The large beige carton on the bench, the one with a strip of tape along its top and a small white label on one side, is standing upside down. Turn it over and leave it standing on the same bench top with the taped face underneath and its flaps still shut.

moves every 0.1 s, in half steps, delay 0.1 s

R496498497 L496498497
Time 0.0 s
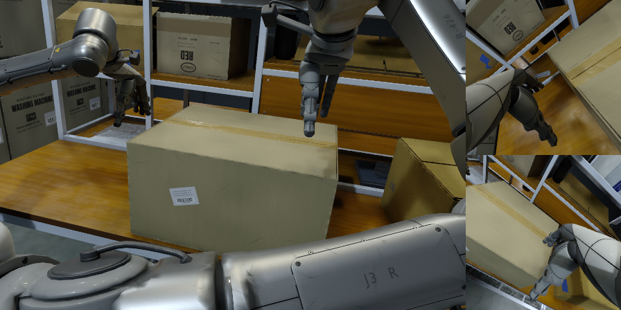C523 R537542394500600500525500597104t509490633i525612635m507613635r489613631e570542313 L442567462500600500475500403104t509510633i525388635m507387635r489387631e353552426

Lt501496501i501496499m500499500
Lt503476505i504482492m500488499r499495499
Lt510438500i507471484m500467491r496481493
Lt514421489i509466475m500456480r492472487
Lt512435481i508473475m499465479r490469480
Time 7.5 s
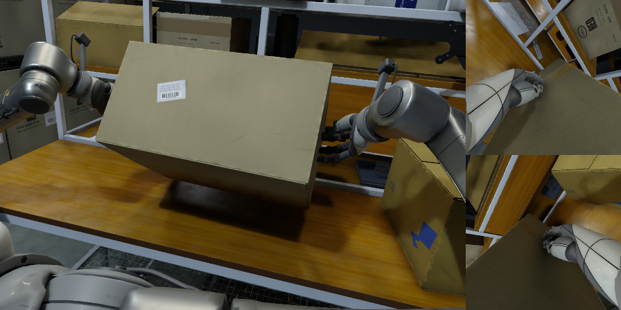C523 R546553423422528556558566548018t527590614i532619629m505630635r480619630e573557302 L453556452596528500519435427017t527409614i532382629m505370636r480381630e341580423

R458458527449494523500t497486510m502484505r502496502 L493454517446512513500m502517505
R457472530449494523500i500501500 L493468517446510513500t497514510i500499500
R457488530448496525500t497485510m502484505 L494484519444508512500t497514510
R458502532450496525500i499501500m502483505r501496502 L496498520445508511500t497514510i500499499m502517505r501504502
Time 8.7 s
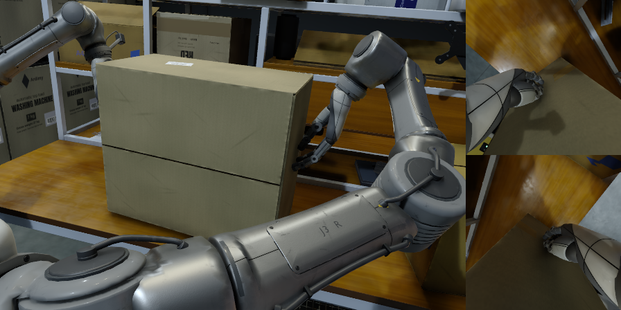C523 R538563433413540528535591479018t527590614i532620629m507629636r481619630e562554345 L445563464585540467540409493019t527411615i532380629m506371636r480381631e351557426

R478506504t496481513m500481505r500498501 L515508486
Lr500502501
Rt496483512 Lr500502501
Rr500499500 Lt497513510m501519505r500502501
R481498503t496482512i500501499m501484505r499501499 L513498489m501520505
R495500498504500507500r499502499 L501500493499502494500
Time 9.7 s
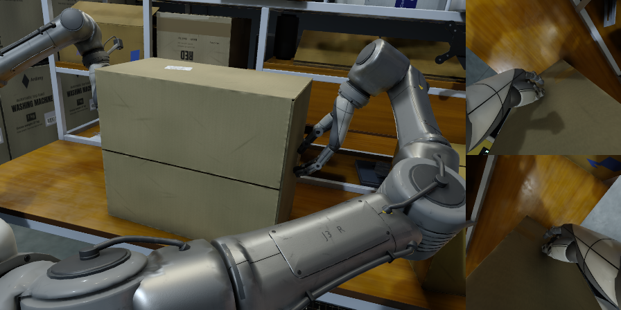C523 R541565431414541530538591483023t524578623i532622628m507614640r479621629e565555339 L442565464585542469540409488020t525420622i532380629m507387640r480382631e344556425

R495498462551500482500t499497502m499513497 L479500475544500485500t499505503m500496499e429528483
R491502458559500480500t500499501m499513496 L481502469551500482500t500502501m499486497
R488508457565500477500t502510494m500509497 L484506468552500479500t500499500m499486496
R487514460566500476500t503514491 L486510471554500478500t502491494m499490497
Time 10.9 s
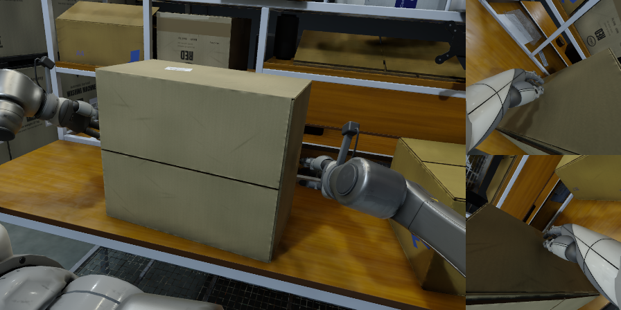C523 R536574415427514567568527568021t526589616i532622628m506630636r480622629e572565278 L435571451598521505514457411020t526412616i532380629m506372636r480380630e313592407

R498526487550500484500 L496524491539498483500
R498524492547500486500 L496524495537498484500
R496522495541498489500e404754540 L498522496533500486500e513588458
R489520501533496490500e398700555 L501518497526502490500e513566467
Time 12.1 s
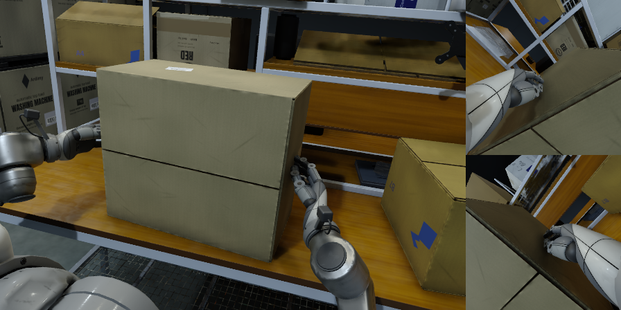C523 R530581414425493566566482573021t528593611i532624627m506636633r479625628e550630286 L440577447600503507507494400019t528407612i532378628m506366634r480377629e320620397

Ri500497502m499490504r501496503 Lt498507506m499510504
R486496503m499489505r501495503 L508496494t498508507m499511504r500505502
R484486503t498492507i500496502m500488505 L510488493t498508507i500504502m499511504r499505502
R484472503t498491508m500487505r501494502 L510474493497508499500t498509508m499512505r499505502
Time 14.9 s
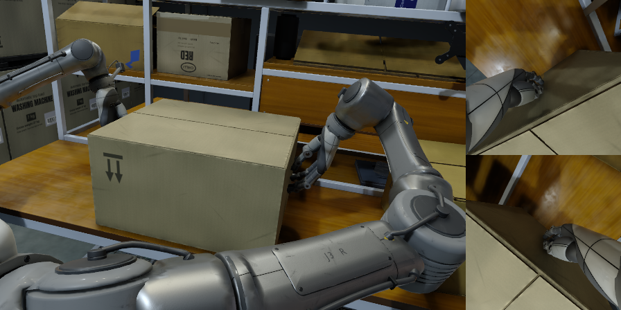C523 R538581442412537530541591508020t527590614i532621628m506631635r480621629e565565340 L445582470588542475542409496018t527410615i532380629m506371636r481381630e347566426

Rm501482506 Lr500503501
Rt496484512m501481506r500500501
R483498502i500505498m501487505r499506498 L513496489t496516511i501495498m501514504r499497499
R497500499503498505500t496482513i501513494m501498501r498515493 L499498494496502493500t496515511i502487494m502502501r498487495
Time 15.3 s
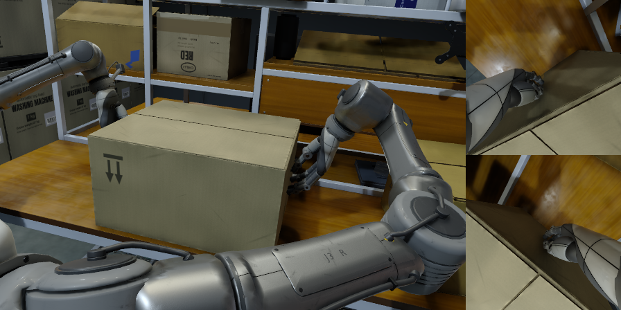C523 R538582441412537530541591508020t527590615i532623628m506630636r480623629e565565340 L445582470588542475542409496020t527411615i532379628m506372636r480381630e347566425

R513500494501498502500t496481513i502518490m501509496r497520489 L485498496498502496500i503481490m502491497r497478489
R526494485499500498500i502517489m501515493r498518489 L467494496501502502500i502482489m502486494r497478487
R535482476499502494500t497485509i502514489m500524485r498514489 L454484492503502505500i502486489m500476486r498483487
R539466461498504492500t498489506i502512489m499524482r499511489 L441468480502502508500t498508504i502488489m499476483r499487489
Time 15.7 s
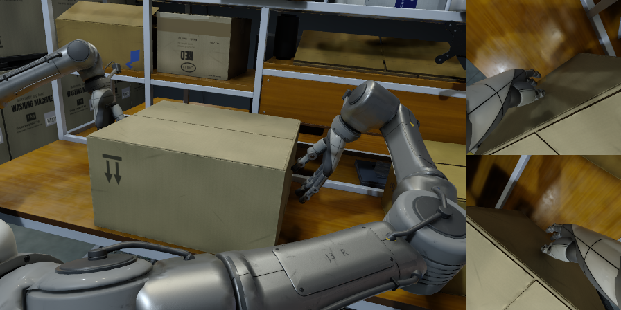C523 R544581439413540530544590507056t523573626i535644615m507646628r477647616e566563338 L439582470586544475544410495052t523425625i535356615m508357629r477355616e343565425

R539450448498502492500t502510494i502511489m499521481r499511488 L437452466502500508500t502491494i502489489m498477480r499489489
R537434435t503515491i502509489m499515484r499510489 L432438456t503487491i501490489m499483483r499490489e446460484
R533426431498500496500t503515490 L430430447501502502500t502489493e435440476
R527426433t502508494m500503496 L433430446t501494496e438436473
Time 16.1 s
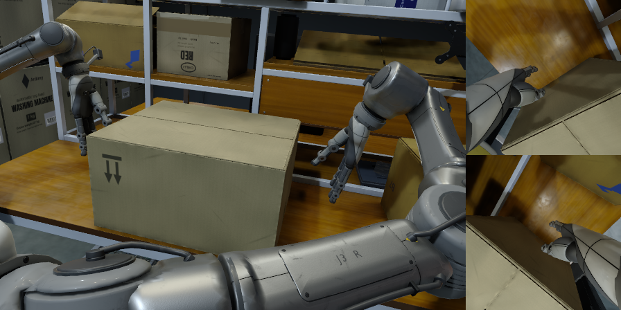C523 R552569427416544531547588505063t525584619i537657601m506669606r475659602e569556329 L426571462585548476548412494061t526415618i537343602m506331607r476342604e331557421

R522432440i500501499 L441436448498502501500e445434469
R518444451 L453448458e457448472
R513458463 L465458468e472466480
R507472474 L476472478e487488491
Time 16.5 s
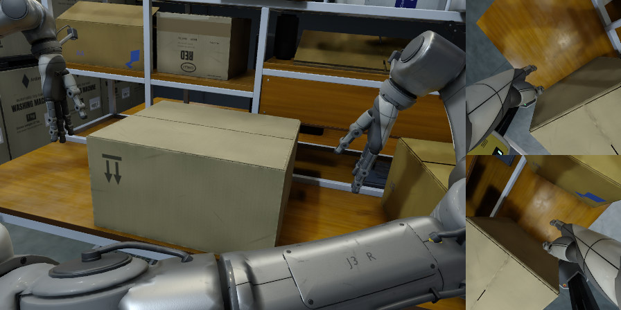C523 R556558417416544531548588505060t526587617i537658600m506670606r475659602e570550323 L416560453584548475548412494059t526412616i537343601m506331606r475341602e320546415

R504482485 L484482486
hold
R498496496
hold
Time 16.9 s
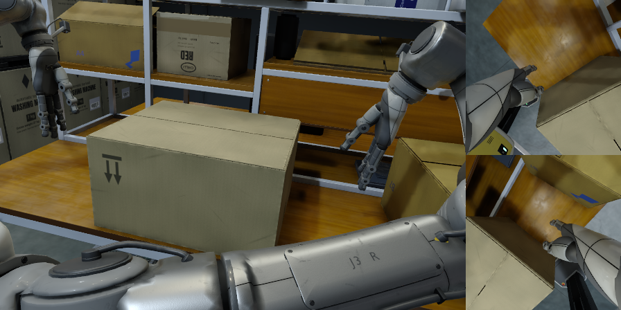C523 R557556415416544530548588505060t526587616i537658600m506670605r475659602e570549322 L414558452584548475548412495059t526412616i537343601m506331606r475341602e319545414

L496498497
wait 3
R496498497
L496498497
R496496497
hold
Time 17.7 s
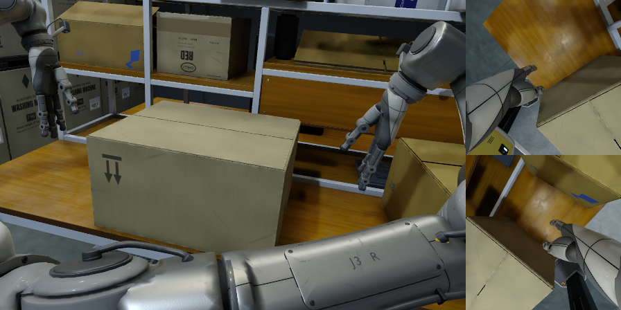C523 R557555415416544530548588505060t526587616i537658600m506670605r475659602e570549322 L414557451584548474548412495059t526412616i537343601m506331606r475341602e319545414

hold
hold
hold
hold
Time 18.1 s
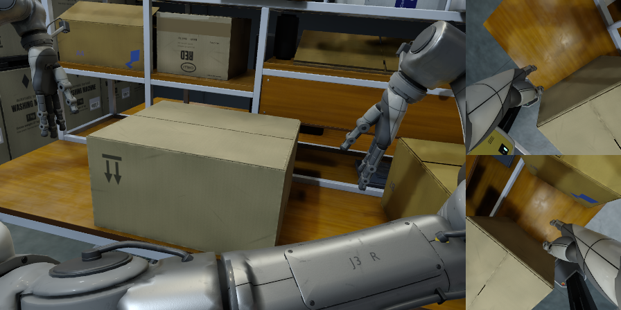C523 R557555415416544530548588505060t526587616i537658600m506670605r475659602e570549322 L414557452584548474548412495059t526412616i537343601m506331606r475341602e319545414

hold
hold
hold
hold
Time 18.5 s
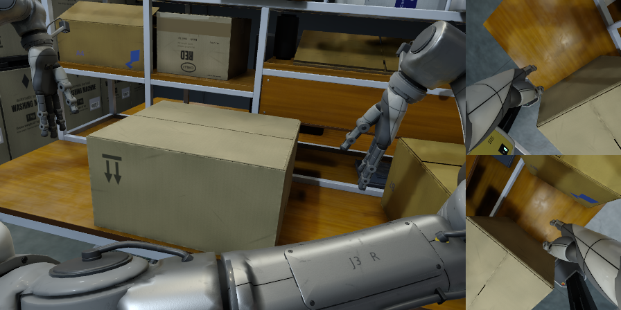C523 R557555415416544530548588505060t526587616i537658600m506670605r475659602e570549322 L414557451584548474548412495059t526412616i537343601m506331606r475341602e319545414

done
